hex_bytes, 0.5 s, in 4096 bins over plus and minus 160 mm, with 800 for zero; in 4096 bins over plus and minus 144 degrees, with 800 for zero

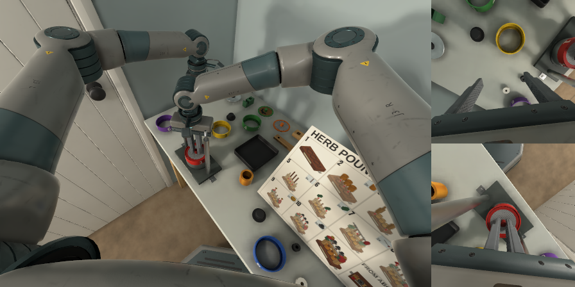R -74 543 388, 0 100 0, -98 0 20, 14. L -64 509 606, 0 100 0, -19 0 -98, 106. Base. Head 8 52. Camera 623, 0 79 61, 100 0 0

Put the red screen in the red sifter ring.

8067F289D800800800EDC8008008008008008002CC800800800800800
